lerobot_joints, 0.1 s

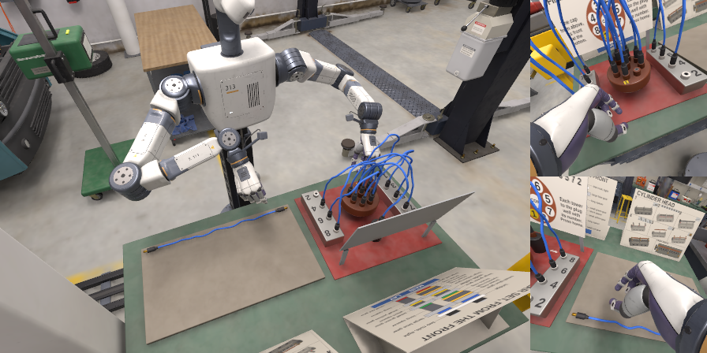R joints 64 43 -73 137 34 -92 106, 451 -74 166, 9 35 -93, 97 -25 1, 8, tips 15 30 124, 16 64 126, 6 44 74, -10 40 66, -22 39 60. L joints -29 60 22 123 73 -55 18, 412 347 81, -3 -37 -93, -100 8 0, 9, tips 15 -30 124, 15 -64 125, 6 -44 74, -10 -41 66, -21 -39 60. Torso joints 788. Base. Camera 1010 -290 902, -63 26 -73, 41 91 -4
{"right_j1.pos": 63.9, "right_j2.pos": 43.0, "right_j3.pos": -73.5, "right_j4.pos": 137.0, "right_j5.pos": 34.4, "right_j6.pos": -91.7, "right_j7.pos": 105.8, "right_grip.pos": 9, "right_thumb_x.pos": 15.5, "right_thumb_y.pos": 30.5, "right_thumb_z.pos": 124.1, "right_index_x.pos": 15.5, "right_index_y.pos": 63.7, "right_index_z.pos": 125.6, "right_middle_x.pos": 6.2, "right_middle_y.pos": 43.7, "right_middle_z.pos": 74.4, "right_ring_x.pos": -10.1, "right_ring_y.pos": 39.9, "right_ring_z.pos": 66.0, "right_little_x.pos": -21.7, "right_little_y.pos": 38.8, "right_little_z.pos": 59.6, "left_j1.pos": -29.0, "left_j2.pos": 59.8, "left_j3.pos": 21.9, "left_j4.pos": 122.7, "left_j5.pos": 72.6, "left_j6.pos": -54.6, "left_j7.pos": 18.1, "left_grip.pos": 10, "left_thumb_x.pos": 15.1, "left_thumb_y.pos": -29.5, "left_thumb_z.pos": 124.1, "left_index_x.pos": 15.1, "left_index_y.pos": -63.9, "left_index_z.pos": 125.5, "left_middle_x.pos": 6.1, "left_middle_y.pos": -43.8, "left_middle_z.pos": 74.0, "left_ring_x.pos": -9.9, "left_ring_y.pos": -40.6, "left_ring_z.pos": 66.4, "left_little_x.pos": -21.1, "left_little_y.pos": -39.4, "left_little_z.pos": 59.5, "t1.pos": 788.2, "forward.pos": 0.0, "left.pos": 0.0, "turn_left.pos": 0.0}

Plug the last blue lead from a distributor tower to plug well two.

{"right_j1.pos": 65.6, "right_j2.pos": 51.5, "right_j3.pos": -74.4, "right_j4.pos": 137.1, "right_j5.pos": 39.4, "right_j6.pos": -87.8, "right_j7.pos": 94.6, "right_grip.pos": 8, "right_thumb_x.pos": 15.6, "right_thumb_y.pos": 30.5, "right_thumb_z.pos": 124.2, "right_index_x.pos": 15.4, "right_index_y.pos": 63.6, "right_index_z.pos": 125.6, "right_middle_x.pos": 6.6, "right_middle_y.pos": 43.7, "right_middle_z.pos": 74.3, "right_ring_x.pos": -10.2, "right_ring_y.pos": 39.9, "right_ring_z.pos": 65.7, "right_little_x.pos": -21.4, "right_little_y.pos": 38.8, "right_little_z.pos": 59.6, "left_j1.pos": -20.0, "left_j2.pos": 61.6, "left_j3.pos": 8.9, "left_j4.pos": 133.1, "left_j5.pos": 53.1, "left_j6.pos": -61.0, "left_j7.pos": 34.6, "left_grip.pos": 9, "left_thumb_x.pos": 15.3, "left_thumb_y.pos": -29.6, "left_thumb_z.pos": 124.2, "left_index_x.pos": 15.0, "left_index_y.pos": -63.7, "left_index_z.pos": 125.4, "left_middle_x.pos": 5.8, "left_middle_y.pos": -43.2, "left_middle_z.pos": 73.7, "left_ring_x.pos": -10.0, "left_ring_y.pos": -40.8, "left_ring_z.pos": 65.8, "left_little_x.pos": -20.8, "left_little_y.pos": -39.4, "left_little_z.pos": 59.6, "t1.pos": 788.7, "forward.pos": 0.0, "left.pos": 0.1, "turn_left.pos": 0.0}
